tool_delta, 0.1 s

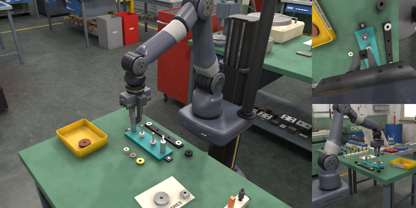R -71 555 832, -1 100 -1, 74 1 68, 21. Base. Camera 1475, 0 51 86, 100 -1 0

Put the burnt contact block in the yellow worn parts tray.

R533468498500500500479 B500500500
